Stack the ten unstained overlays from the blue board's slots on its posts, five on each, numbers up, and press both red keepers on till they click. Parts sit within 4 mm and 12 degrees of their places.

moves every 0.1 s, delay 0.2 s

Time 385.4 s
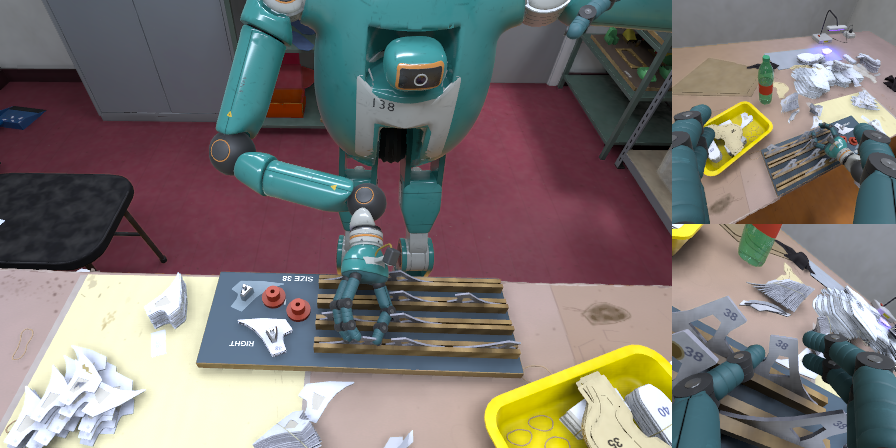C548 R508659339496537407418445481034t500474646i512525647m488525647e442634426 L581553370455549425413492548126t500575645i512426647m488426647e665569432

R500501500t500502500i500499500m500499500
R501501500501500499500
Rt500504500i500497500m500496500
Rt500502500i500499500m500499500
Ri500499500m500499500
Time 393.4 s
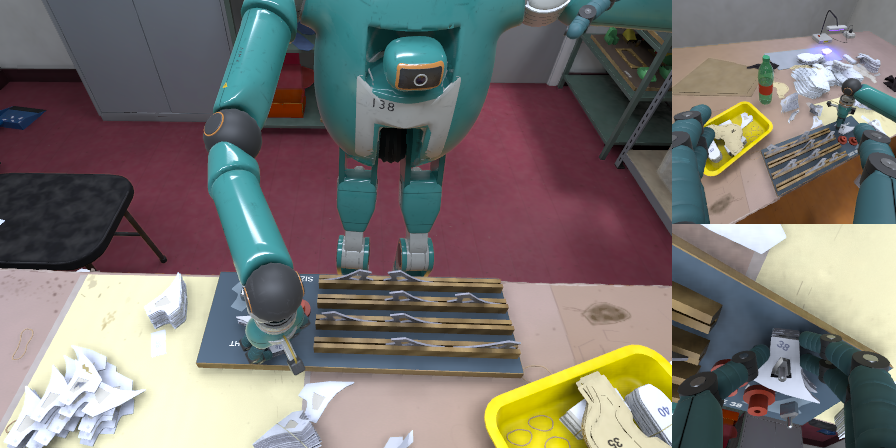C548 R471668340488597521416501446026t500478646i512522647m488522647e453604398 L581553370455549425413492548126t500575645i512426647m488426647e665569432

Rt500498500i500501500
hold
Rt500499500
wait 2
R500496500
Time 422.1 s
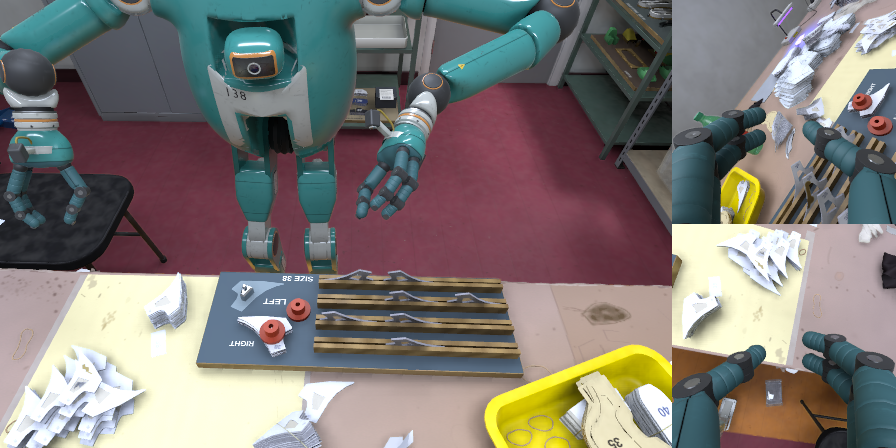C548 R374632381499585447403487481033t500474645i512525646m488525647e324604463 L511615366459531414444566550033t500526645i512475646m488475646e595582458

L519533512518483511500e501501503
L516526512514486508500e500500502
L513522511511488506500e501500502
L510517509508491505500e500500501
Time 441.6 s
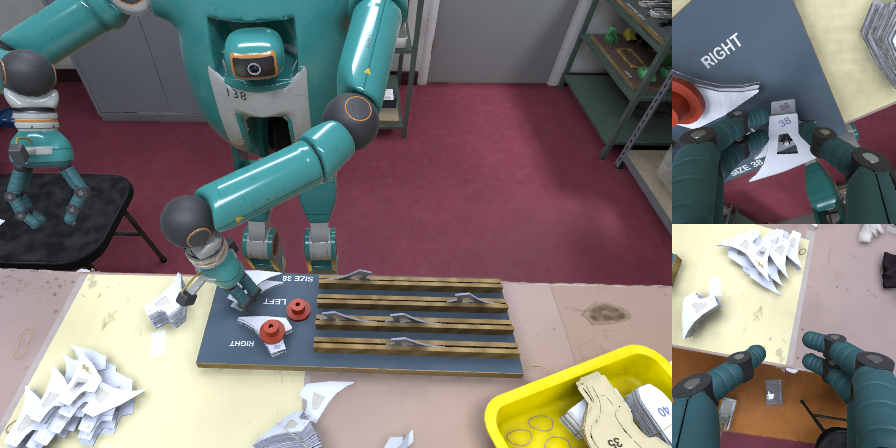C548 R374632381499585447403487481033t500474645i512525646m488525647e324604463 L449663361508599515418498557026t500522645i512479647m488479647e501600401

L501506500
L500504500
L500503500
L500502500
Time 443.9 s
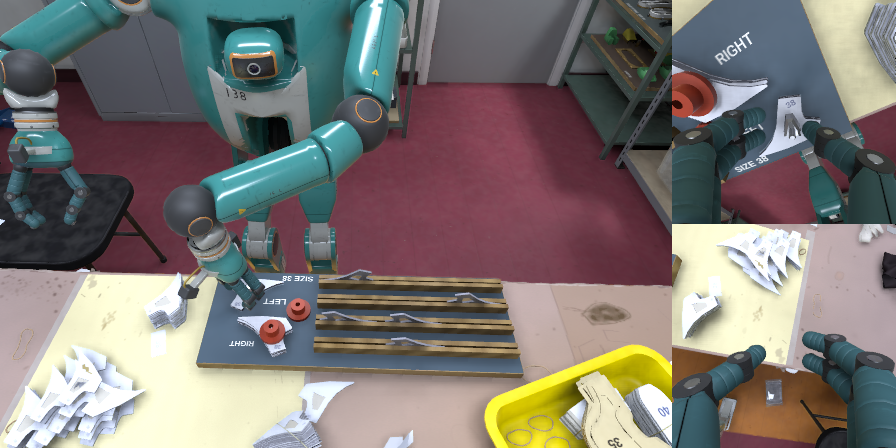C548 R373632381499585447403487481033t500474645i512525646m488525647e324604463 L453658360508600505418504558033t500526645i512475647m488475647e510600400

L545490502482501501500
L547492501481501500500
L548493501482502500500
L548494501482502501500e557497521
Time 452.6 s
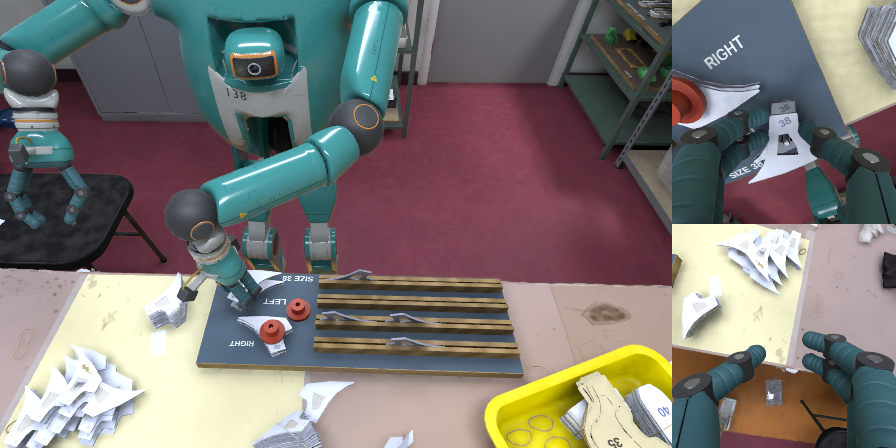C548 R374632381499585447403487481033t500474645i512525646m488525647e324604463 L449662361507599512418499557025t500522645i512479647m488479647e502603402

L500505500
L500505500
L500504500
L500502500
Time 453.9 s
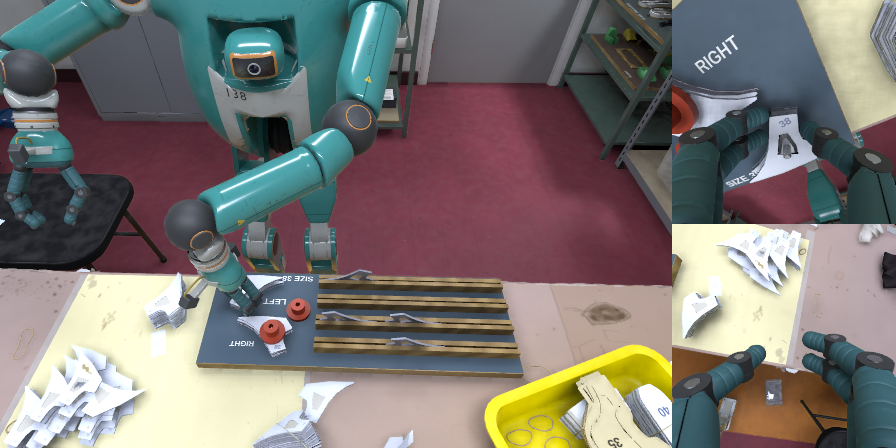C548 R374632381499585447403487481033t500474645i512525646m488525647e324604463 L449666361508599512418500557030t500524645i512478647m488477647e501604403

Lm500499500
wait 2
L500497500e502496498
L500493500499500500500
L501487500496500500500
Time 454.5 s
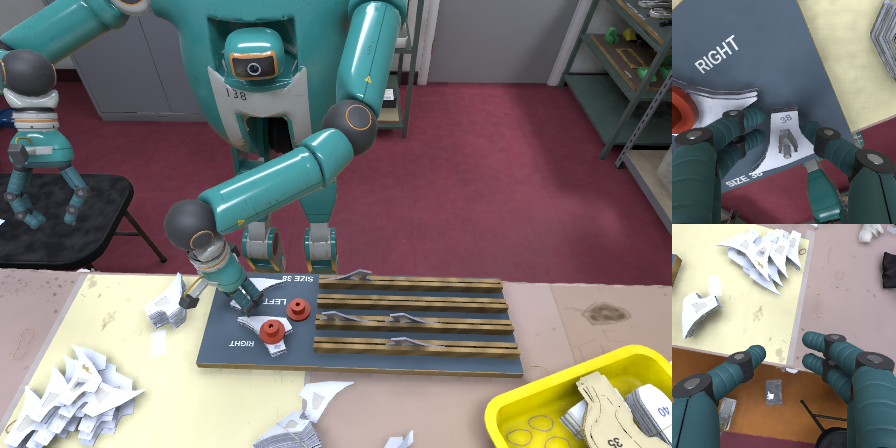C548 R374632381499585447403487481033t500474645i512525646m488525647e324604463 L449666361508599512418500557033t500526645i512475647m488475647e501604403

L501483501493500500500
L504481500489501500500
L508482499486501500500
L514486498484501500500
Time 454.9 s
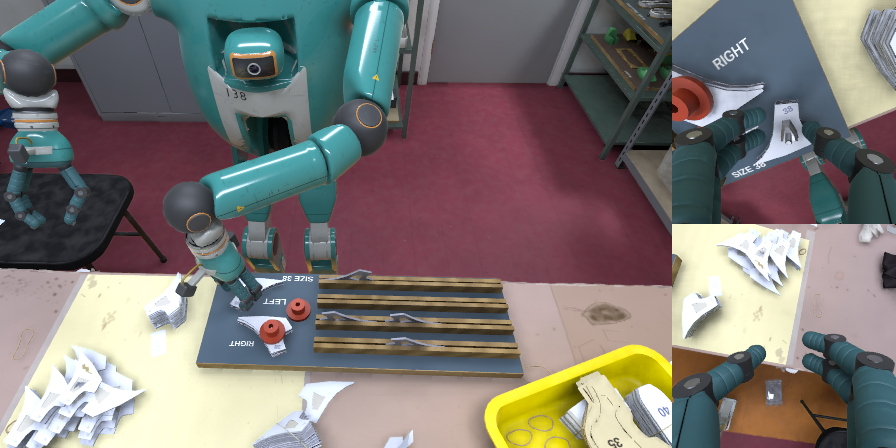C548 R374632381499585447403487481033t500474645i512525646m488525647e324604463 L450659360508600501418506558033t500526645i512475647m488475647e507603402

L518489497483501501500
L521492496482501501500
L522492496482501500500e535502504
L522493496482501500500e534500505
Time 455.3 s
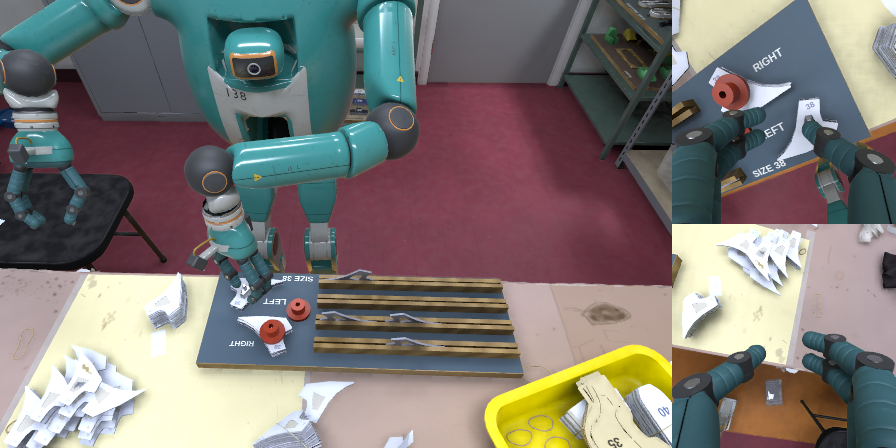C548 R374632381499585447403487481033t500474645i512525646m488525647e324604463 L456654359507598479419517556033t500526645i512475647m488475647e518605402

L523493495482501501500
L523493495482501501500
L522494496482501500500
L522493495482501500500
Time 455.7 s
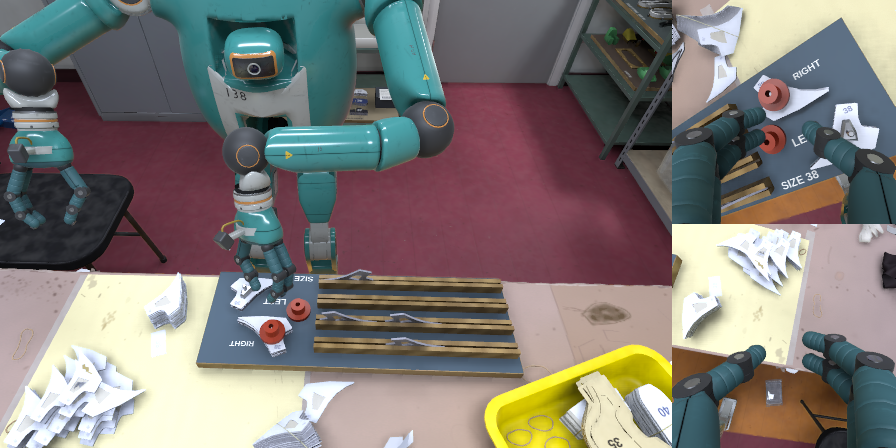C548 R374632381499585447403487481033t500474645i512525646m488525647e324604463 L466650356505588453419531550033t500526645i512475647m488475647e533605404

L523494495482501500500
L522493495482501501500
L522494495482502501500e526500513
L522494494482501501500
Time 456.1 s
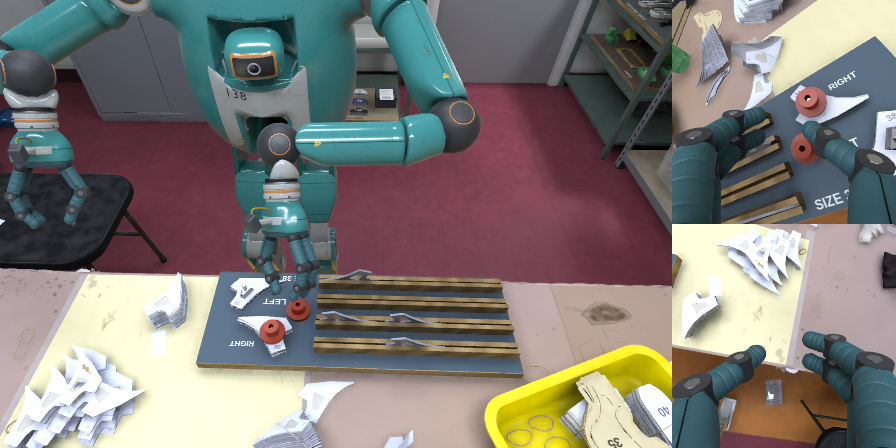C548 R374632381499585447403487481033t500474645i512525646m488525647e324604463 L475647353504572431420543541033t500526645i512475647m488475647e545607409

L522494494482501500500
L522494495482501500500
L522496496483501501500
L519503497485501501500e516506517
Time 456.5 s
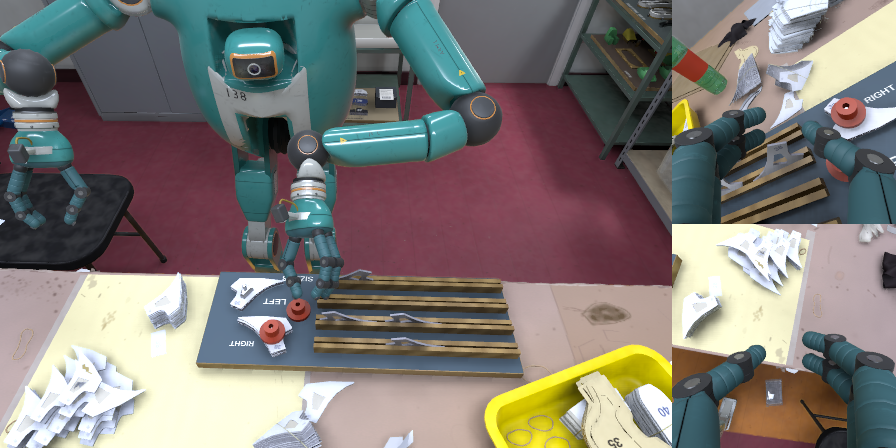C548 R374632381499585447403487481033t500474645i512525646m488525647e324604463 L485644350501551414420552530033t500526645i512475647m488475647e556608415

L514510500487501500500e510508515
L509518503490501500500e504513514
L506524505493500500500e501516512
L503525506e498515509
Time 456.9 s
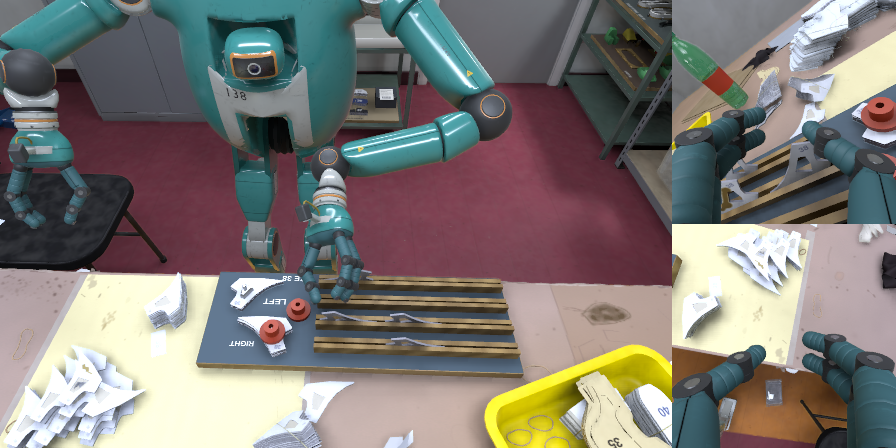C548 R374632381499585447403487481033t500474645i512525646m488525647e324604463 L492646349499532405420557520033t500526645i512475647m488475647e563611422

L501520505e497511507
L500514503499500500500e498507505
L500509502
hold
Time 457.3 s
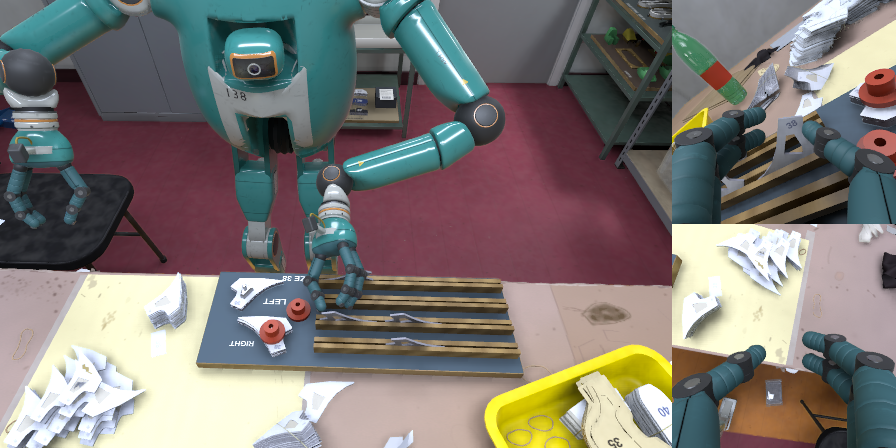C548 R374632381499585447403487481033t500474645i512525646m488525647e324604463 L493655351499528404420557517033t500526645i512475647m488475647e563617427

hold
hold
L500502497
L499504494501500501500e498505503
L499504493e498507505
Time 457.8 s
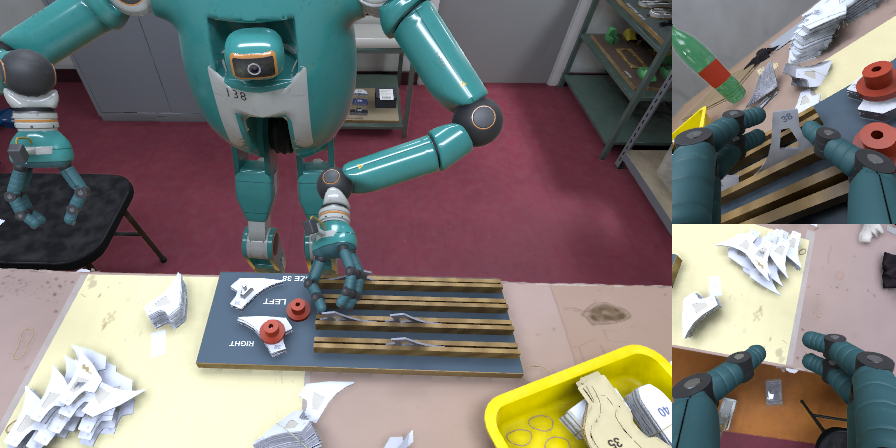C548 R374632381499585447403487481033t500474645i512525646m488525647e324604463 L493657351499527404420558517033t500526645i512475647m488475647e562618427

L500503495e498506505
L500501497e499503502
L500500499e500501501
hold
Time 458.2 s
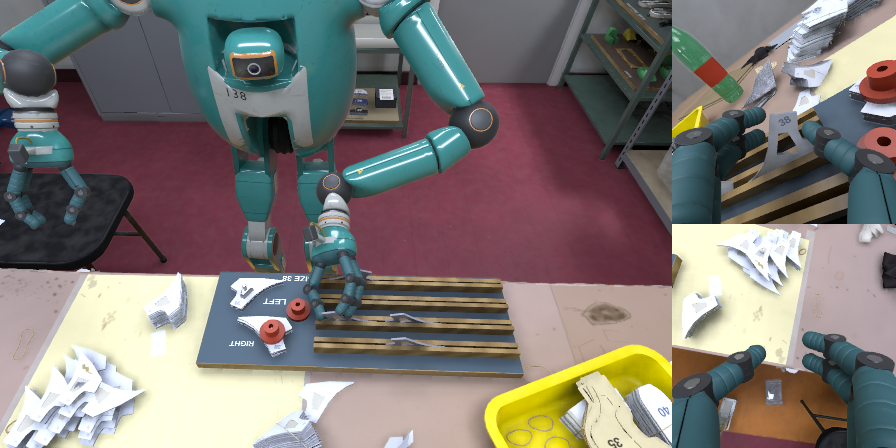C548 R374632381499585447403487481033t500474645i512525646m488525647e324604463 L493658349499528404420557517033t500526645i512475647m488475647e561620429

hold
L500501500499500499500t500496500i500505500m500505500
Lt500499500i500502500m500501500
Lt500499500m500501500
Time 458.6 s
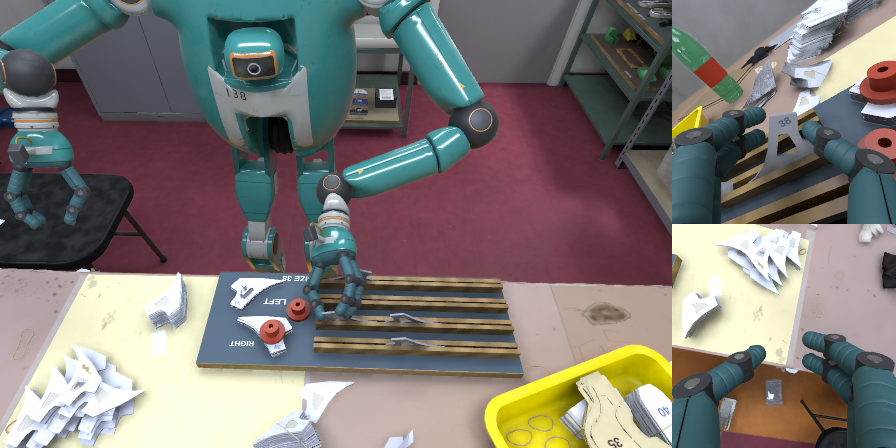C548 R374632381499585447403487481033t500474645i512525646m488525647e324604463 L493658349499527404420557517032t500525645i512476647m488476647e561621429

Lt500499500i500501500m500501500
hold
Lt500497500i500502500m500503500
Lt500499500m500501500
Lm500501500
Lt500499500i500502500m500502500
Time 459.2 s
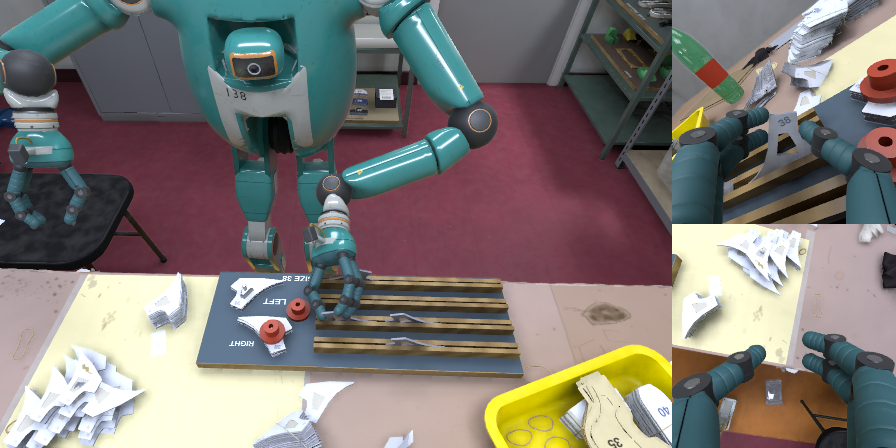C548 R374632381499585447403487481033t500474645i512525646m488525647e324604463 L493658349499527404420558517027t500523645i512479647m488478647e561621429

L500499499m500502499
L500498499
L500496499
L500493498m500501500
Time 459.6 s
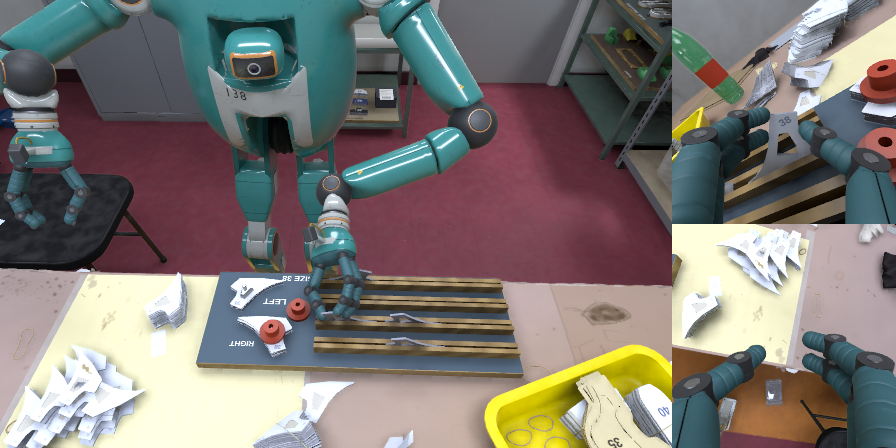C548 R374632381499585447403487481033t500474645i512525646m488525647e324604463 L493658349499527404420558517026t500522646i512480647m488479647e561621429

L500490497
L500487497
L499481495502500500500
L498475493505500499500e504482487
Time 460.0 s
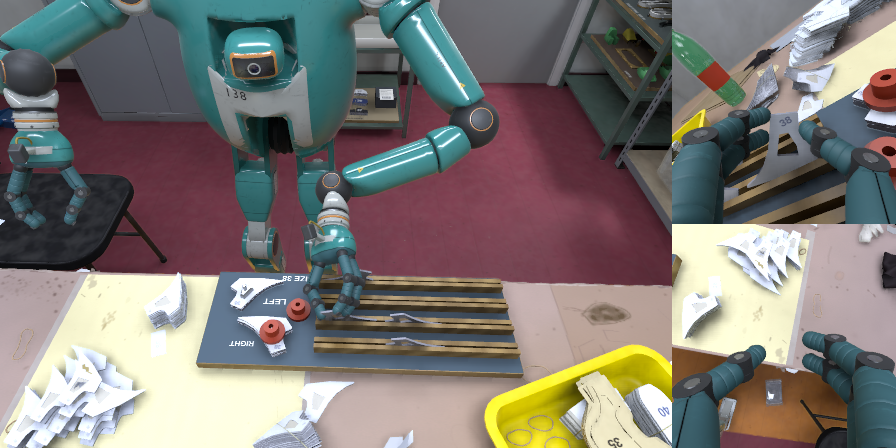C548 R374632381499585447403487481033t500474645i512525646m488525647e324604463 L493655348499527404420558517026t500522646i512480647m488479647e562620428

L497470492509500500500e503475482
L496470493513500500500e501473480
L492475495516499500500
L487484499518499499500
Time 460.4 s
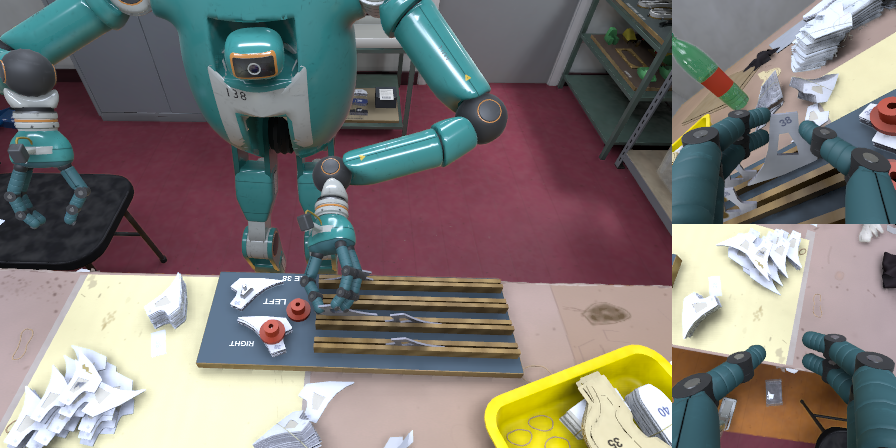C548 R374632381499585447403487481033t500474645i512525646m488525647e324604463 L492645345499534406420556521026t500522646i512480647m488479647e563613423

L481493504519500500500
L477502507519500500500
L476506508518499500500e475494481
L475507509518499500500
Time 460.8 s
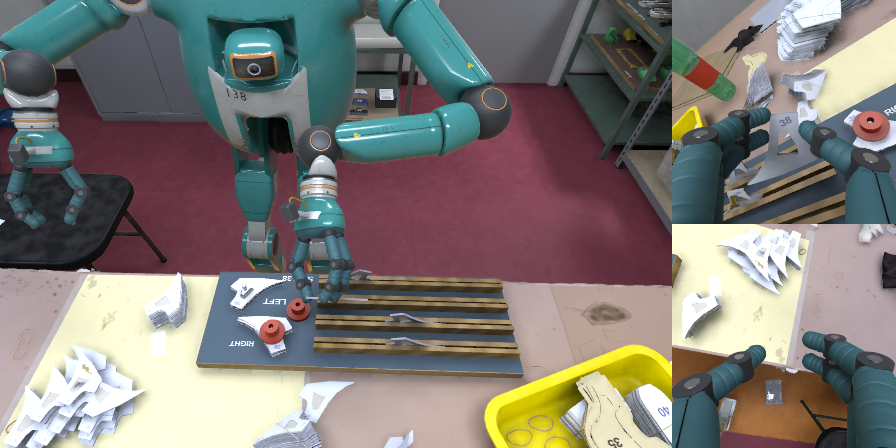C548 R374632381499585447403487481033t500474645i512525646m488525647e324604463 L487638345500557418420550534026t500522646i512480647m488479647e559605415

L476507509519499500500
L476507508519499499500
L476507508518499499500
L475507508518500500500i500501499
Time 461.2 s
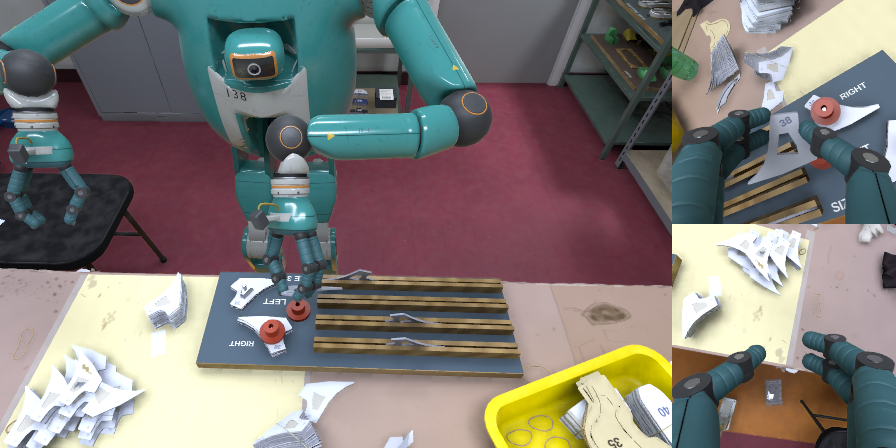C548 R374632381499585447403487481033t500474645i512525646m488525647e324604463 L475642350502579439420538547026t500522646i512480647m488479647e544603406

L476507508519500500500
L476507508519499500500e469495491
L476507508518499500500e468494492
L476508508518499500500e467496493
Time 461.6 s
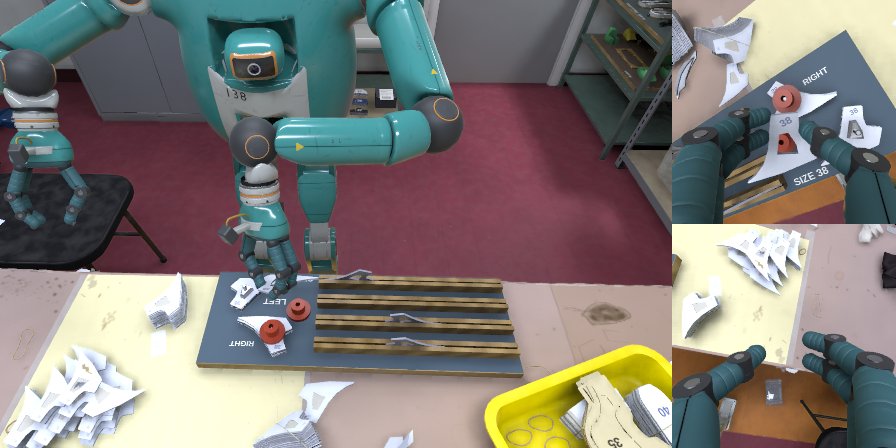C548 R374632381499585447403487481033t500474645i512525646m488525647e324604463 L466645354503592460420526554026t500522646i512480647m488479647e534603403

L476509508518499500500e466498495
L477509507517500500500e466497497
L481512506515500500500
L486517504513499500500
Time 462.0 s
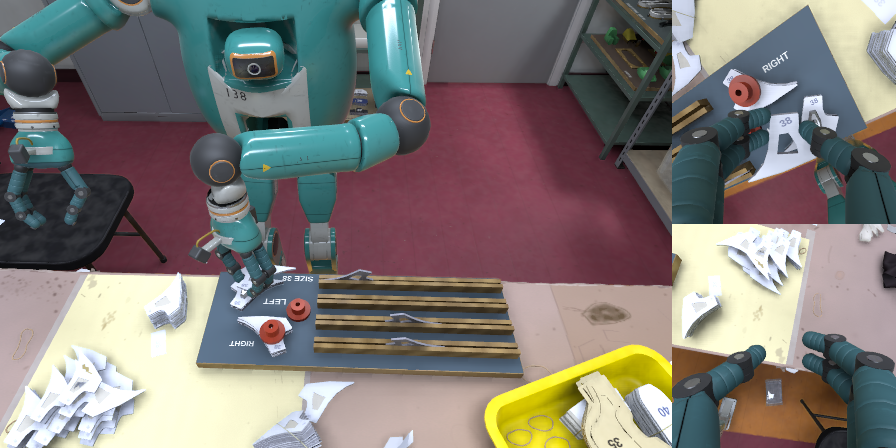C548 R374632381499585447403487481033t500474645i512525646m488525647e324604463 L455649358503599487419511558026t500522646i512480646m488479647e520601400

L492521502510499500500
L497520500507500500500
L500517500504500500500
L500511500502500500500
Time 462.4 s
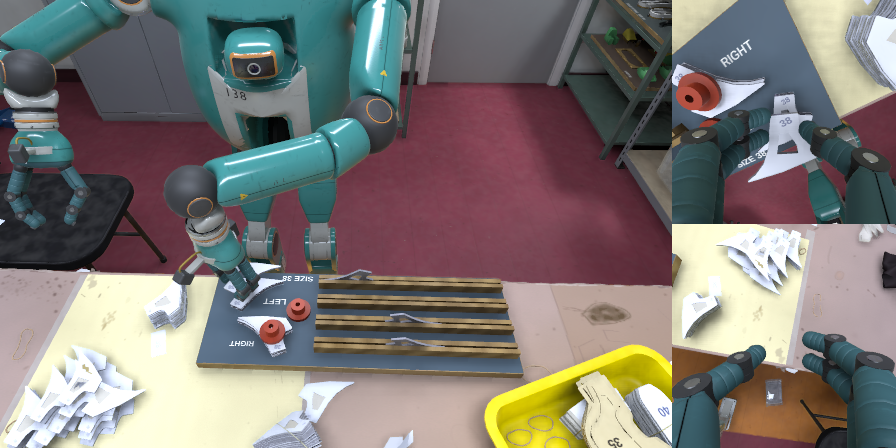C548 R374632381499585447403487481033t500474645i512525646m488525647e324604463 L449656361504600507419499558026t500522646i512480646m488479647e508601401

hold
hold
hold
hold
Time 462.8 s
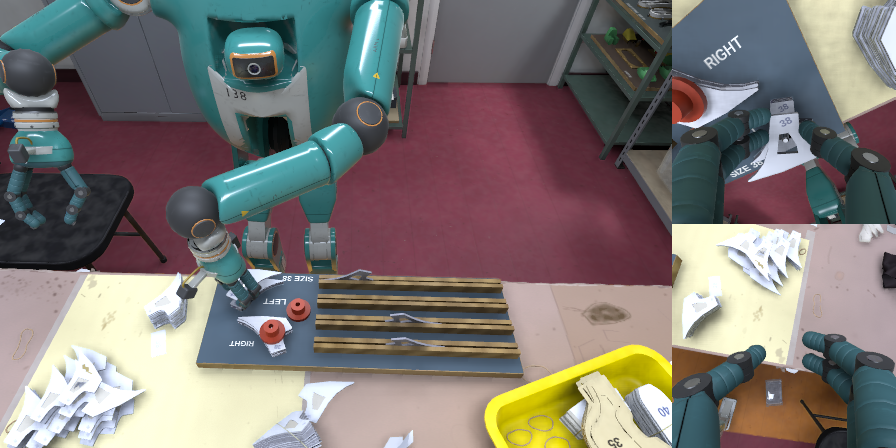C548 R374632381499585447403487481033t500474645i512525646m488525647e324604463 L449661361504599511419497558026t500522646i512480646m488479647e505602402

L501504498503498499500
L502507497506497498500
L500508498504498498500
L500508500
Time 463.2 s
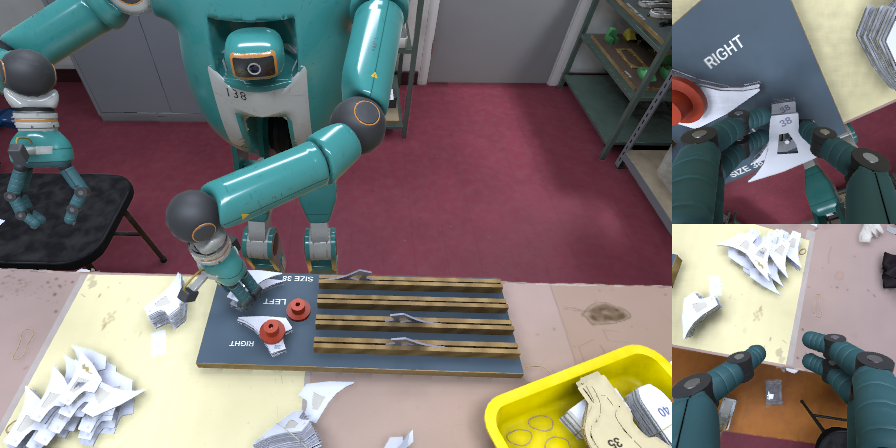C548 R374632381499585447403487481033t500474645i512525646m488525647e324604463 L449662361505599514418496557026t500522646i512480646m488479647e504602402

L500507501
L501506500500500500500
L500504499
L500504500
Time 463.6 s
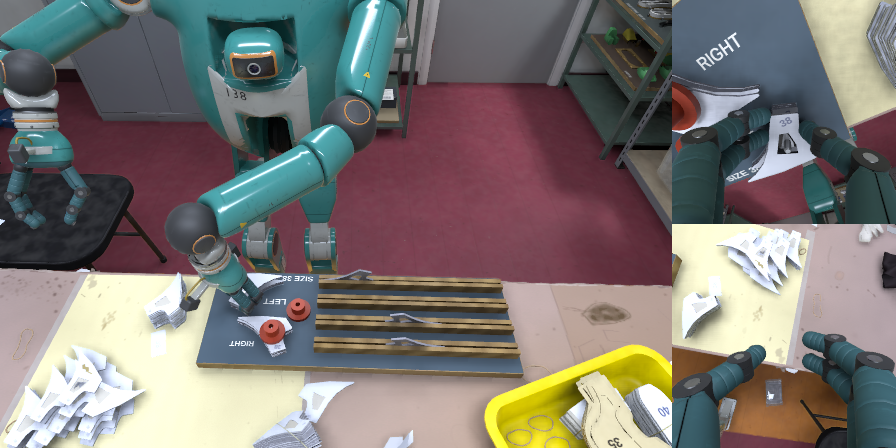C548 R374632381499585447403487481033t500474645i512525646m488525647e324604463 L449665361506598516417496556026t500522646i512480646m488479647e500601402

hold
hold
hold
hold
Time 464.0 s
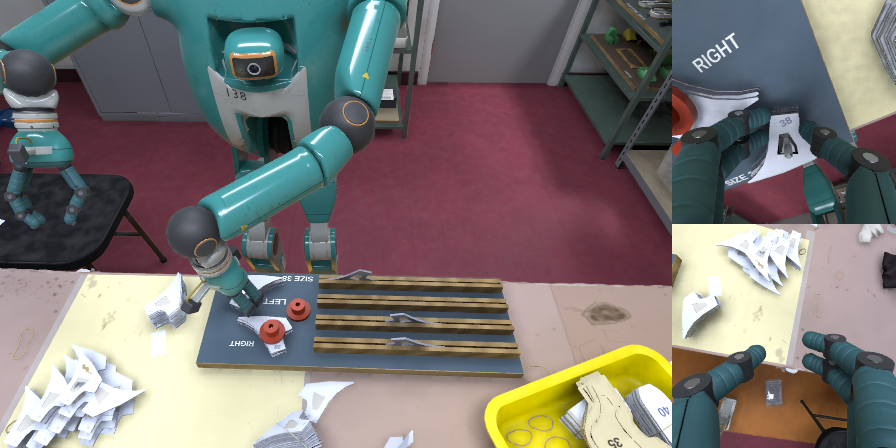C548 R374632381499585447403487481033t500474645i512525646m488525647e324604463 L449666361506598517417496556026t500522646i512480646m488479647e500602403

Lt500501500m500501500
Lt500502500i500498500m500498500
Lt500503500i500497500m500497500
Lt500503500i500496500m500496500
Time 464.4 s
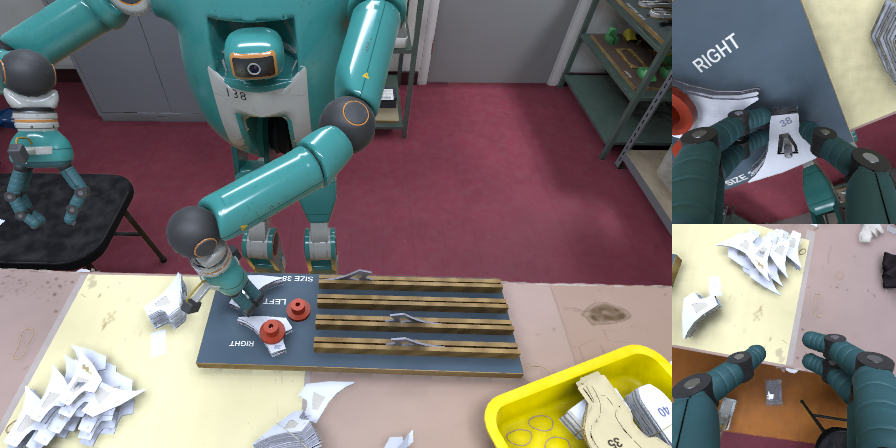C548 R374632381499585447403487481033t500474645i512525646m488525647e324604463 L449666361506598517417496556026t500523646i512480646m488479647e500602403

Li500496500
hold
hold
hold
hold
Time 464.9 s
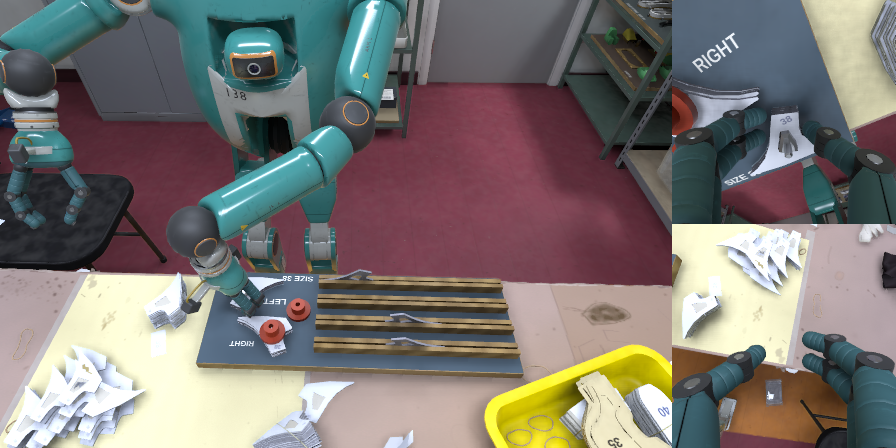C548 R374632381499585447403487481033t500474645i512525646m488525647e324604463 L449666361506598517417496556034t500526646i512475646m488475647e500602403

L500496500
L500492500499500500500
L502486499496500500500
L505481499493500500500
L511479498489501500500
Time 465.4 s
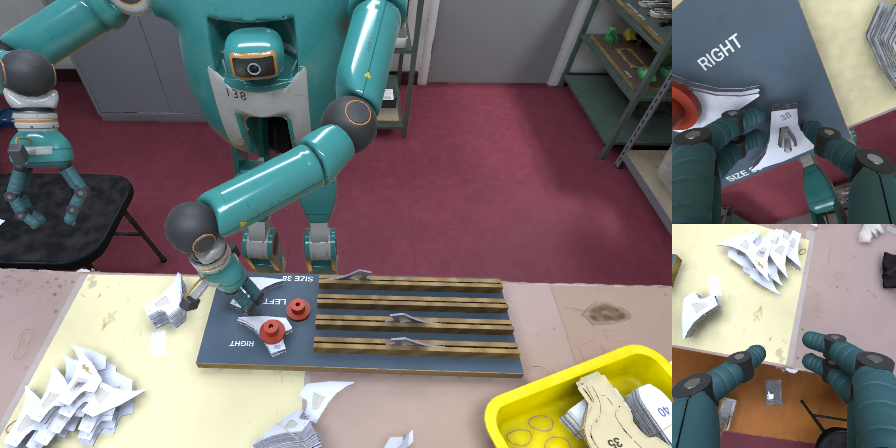C548 R374632381499585447403487481033t500474645i512525646m488525647e324604463 L449664360506599515417496556034t500526646i512475646m488475647e500601402

L518481496485501500500
L526486493483501500500e543501499
L532491491483501500500e546500502
L534493491482501500500
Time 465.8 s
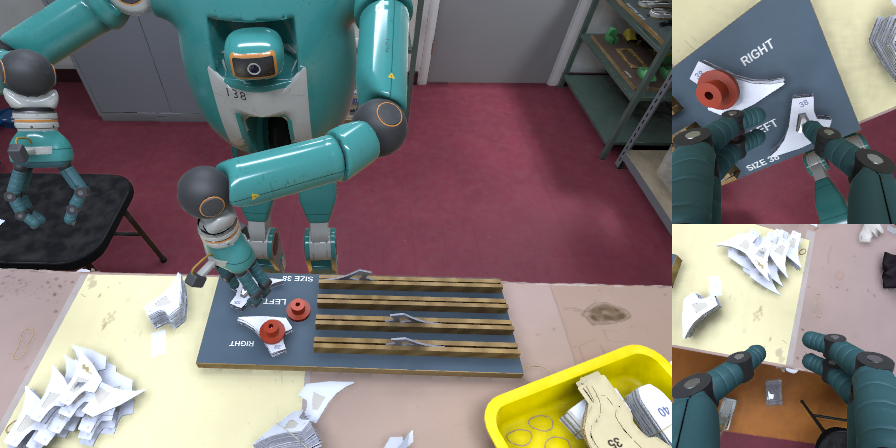C548 R374632381499585447403487481033t500474645i512525646m488525647e324604463 L457655358506600493418509556034t500526646i512475646m488475647e517602401

L534493491482501500500
L533493491482501500500
L534493490482501500500
L534494490482501500500
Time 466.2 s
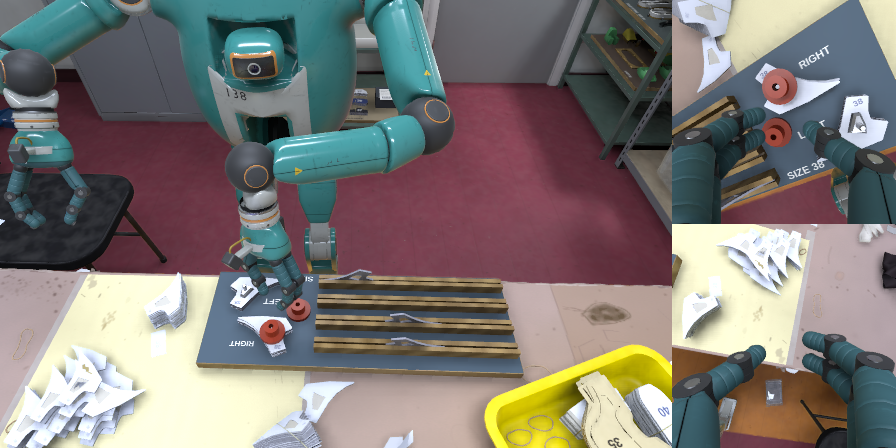C548 R374632381499585447403487481033t500474645i512525646m488525647e324604463 L470652353505595469418522554034t500526646i512475646m488475647e532603403

L534494490481501500500
L534494490481501500500e537498518
L534494490482501500500
L534494489482501500500
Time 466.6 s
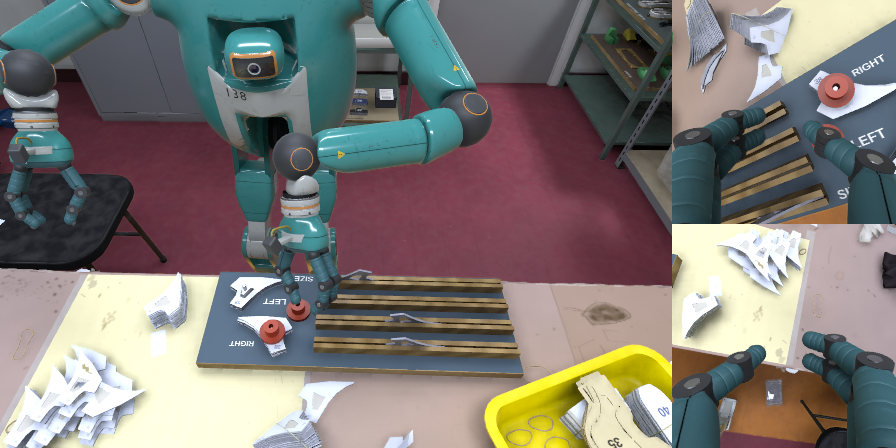C548 R374632381499585447403487481033t500474645i512525646m488525647e324604463 L485649348504583444419536547034t500526646i512475646m488475647e549604409

L534494489482501500500
L534494489481501500500
L534494489481501500500e527500525
L534494490481501501500e524500525
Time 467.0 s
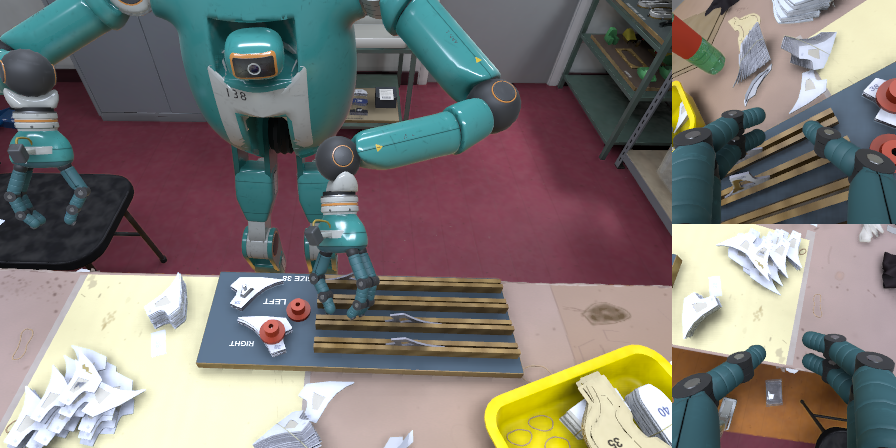C548 R374632381499585447403487481033t500474645i512525646m488525647e324604463 L499645343503565424420547537034t500526646i512475646m488475647e564604418

L533496490482500501500e520503525
L529503493484500500500
L523509496487501500500
L515519501491501500500
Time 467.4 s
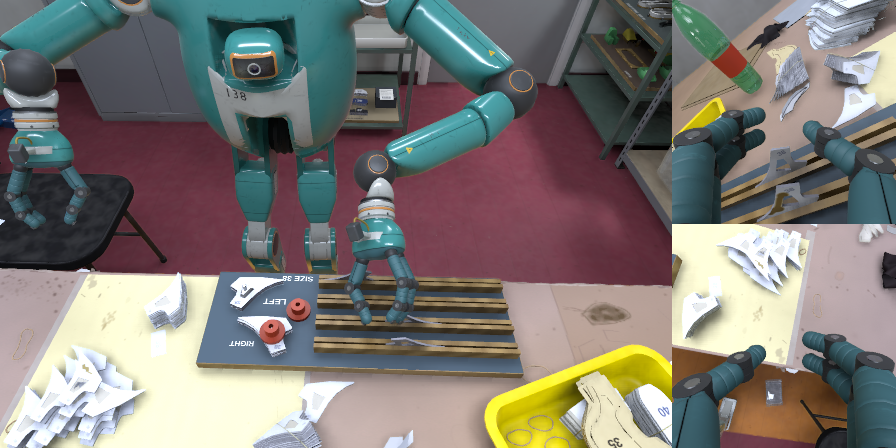C548 R374632381499585447403487481033t500474645i512525646m488525647e324604463 L514643338502542409419554524034t500526646i512475646m488475647e574604429

L509524504494500500500
L505524506e497515509
L503520505498500500500e498509506
L502514503
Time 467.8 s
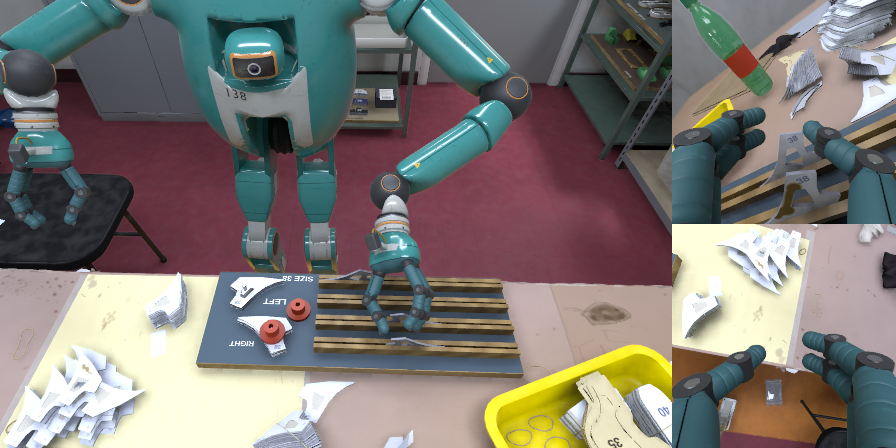C548 R374632381499585447403487481033t500474645i512525646m488525647e324604463 L520651338501531405420557518034t500526646i512475646m488475647e576611437

L502509502
hold
hold
hold
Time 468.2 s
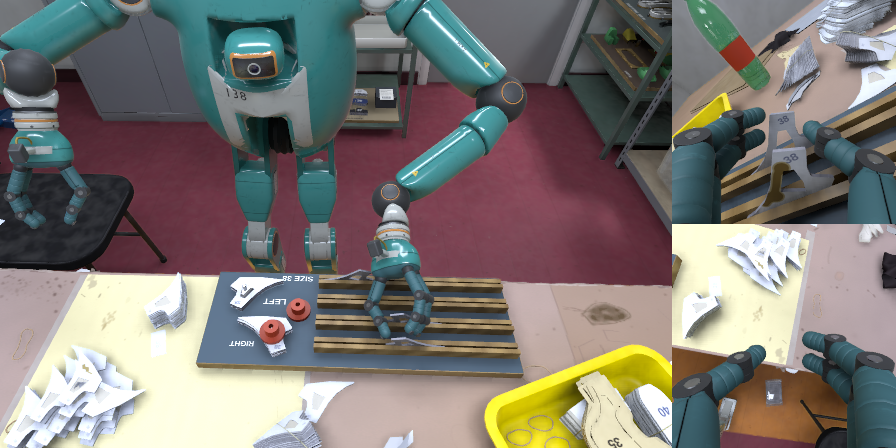C548 R374632381499585447403487481033t500474645i512525646m488525647e324604463 L521657340501530405420557517034t500526646i512475646m488475647e576614439

hold
L501503497501500499500
L502505494
L501504493
L501503494
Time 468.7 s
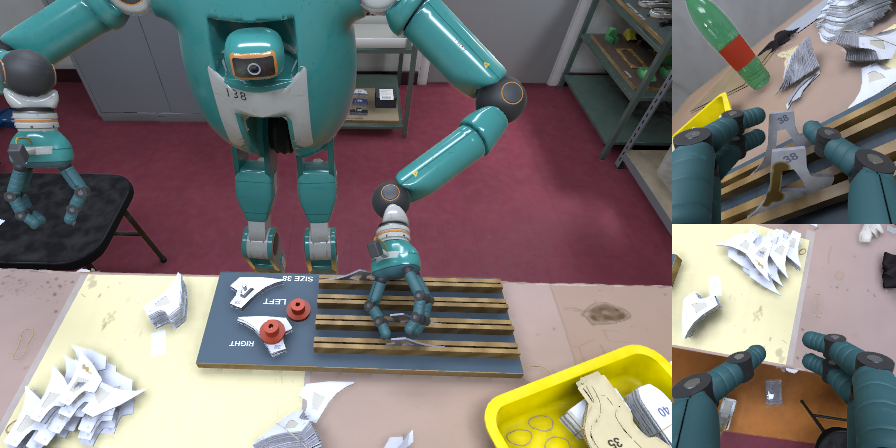C548 R374632381499585447403487481033t500474645i512525646m488525647e324604463 L521657339501530405420557517034t500526646i512475646m488475647e575614439

L500502496
hold
hold
hold
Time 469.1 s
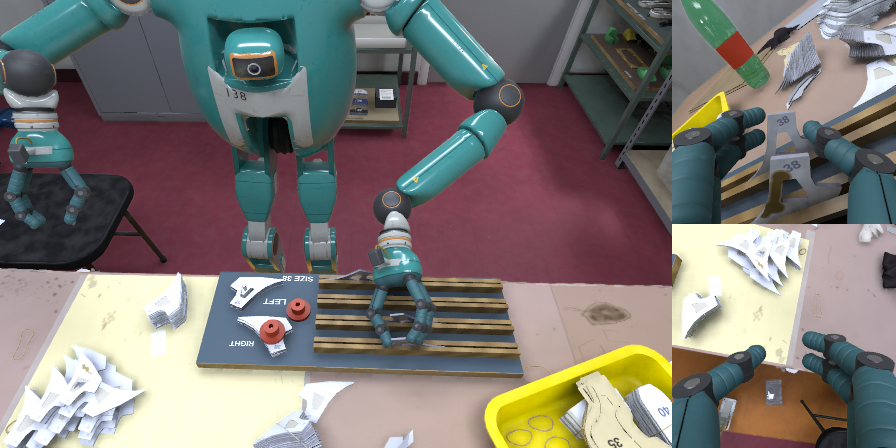C548 R374632381499585447403487481033t500474645i512525646m488525647e324604463 L521658337501531405420557518034t500526646i512475646m488475647e574615438

L501499501t500495500i500505500m500505500
L502499501
L502500500499499500500t500498500i500501500m500501500
Lt500498499i500501500m500502499
L500500500500500500500
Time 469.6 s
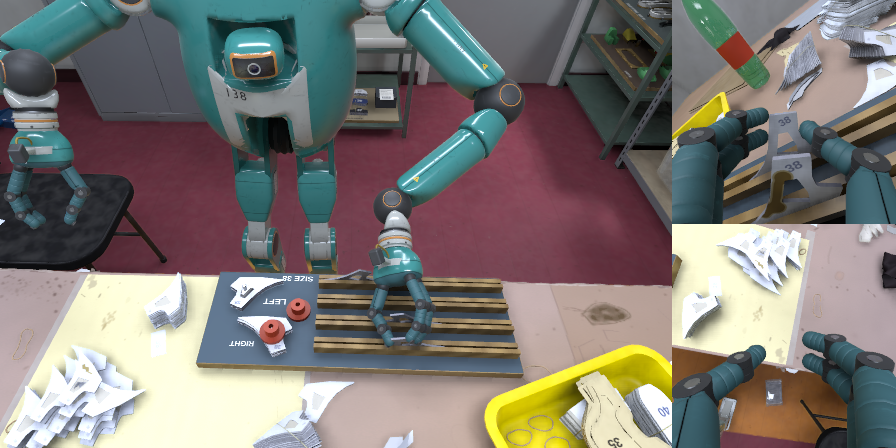C548 R374632381499585447403487481033t500474645i512525646m488525647e324604463 L522658337501530405420558517027t500523646i512479646m488478647e575614438

hold
Lm500502500
hold
hold
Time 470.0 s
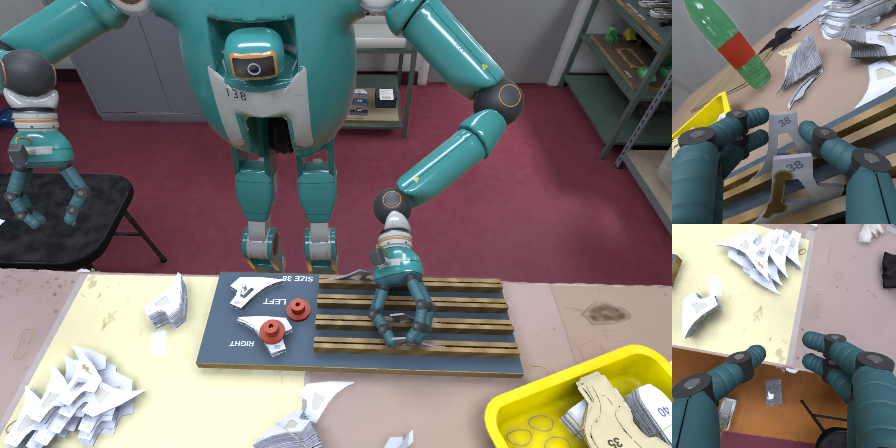C548 R374632381499585447403487481033t500474645i512525646m488525647e324604463 L522658337501530405420558517026t500522645i512479646m488478646e574615438

L499499500t500498500
L499498499
L500495499
L500493498
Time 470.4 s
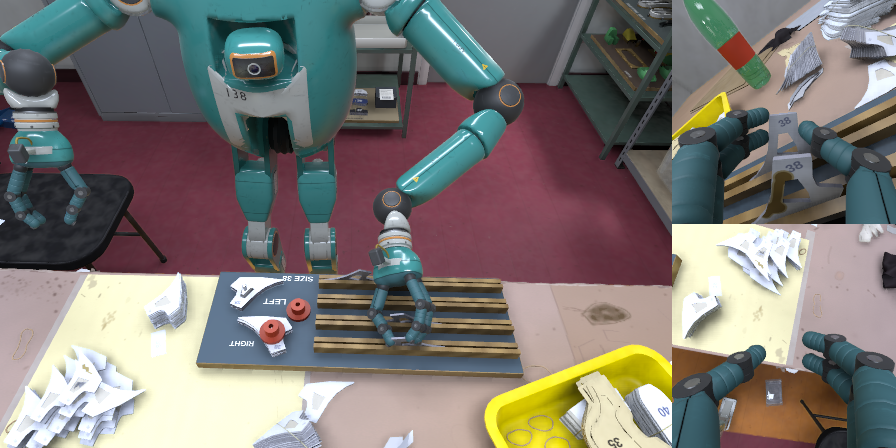C548 R374632381499585447403487481033t500474645i512525646m488525647e324604463 L522658337501530405420558517026t500522645i512479646m488479647e574615438

L500490497i500501500
L500486496
L499479495502500500500e505484491
L498472493505500500500e506477487
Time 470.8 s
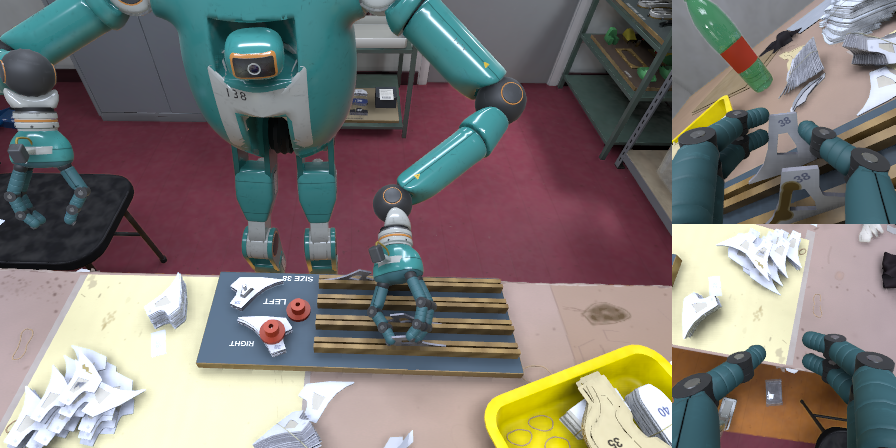C548 R374632381499585447403487481033t500474645i512525646m488525647e324604463 L521654336501530405420557517026t500522645i512479647m488478647e575614437

L495469493508500500500e504472483
L491469494511499500500
L482477499515499500500
L473487505517499500500
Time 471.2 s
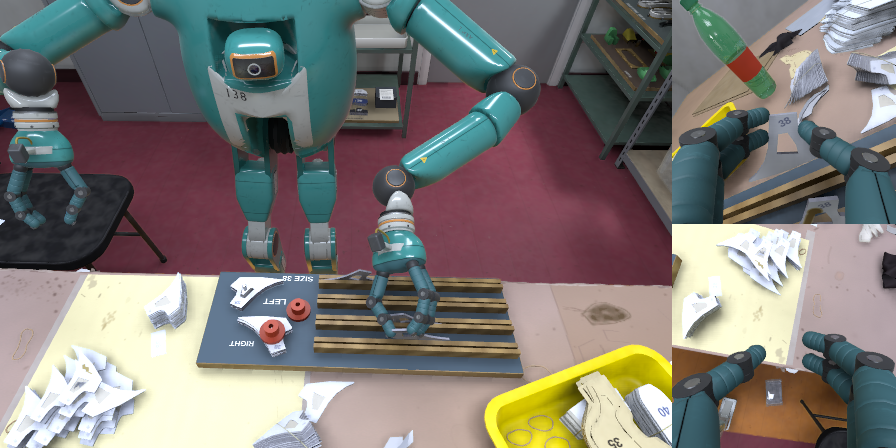C548 R374632381499585447403487481033t500474645i512525646m488525647e324604463 L520643333502538408420556522026t500522645i512479647m488478647e577605432

L467498511518499499500
L462504514519500499500e476493473
L461507515519500500500e472495472
L461506514519499500500e469497473
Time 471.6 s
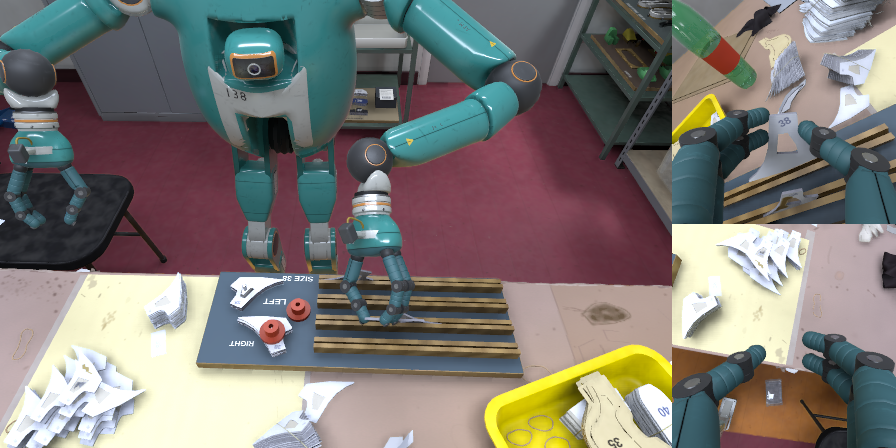C548 R374632381499585447403487481033t500474645i512525646m488525647e324604463 L508639336503560420420550534026t500522645i512479647m488478647e572598422

L461508514519499500500e466500474
L461505513518499500500
L462507514519499500500
L462507514519499500500
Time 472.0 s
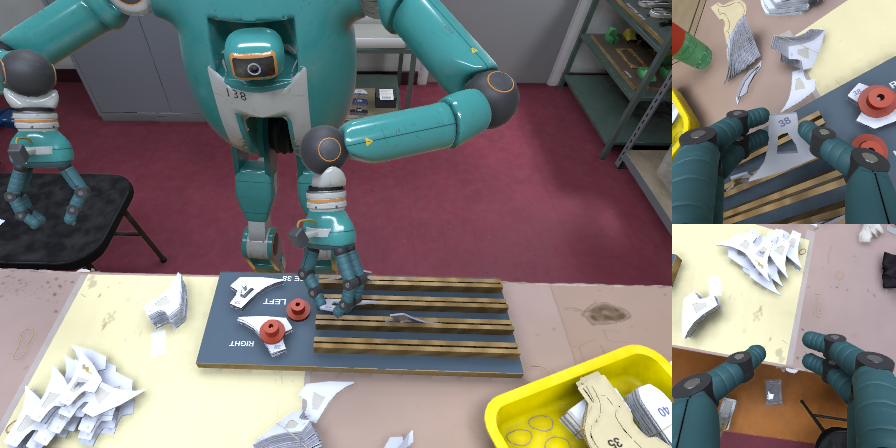C548 R374632381499585447403487481033t500474645i512525646m488525647e324604463 L491642343504580440420539545026t500522645i512479647m488478647e559596411

L461507514519499500500
L460507514519499499500
L461506513519500499500e456497487
L461507513518500500500e455496490
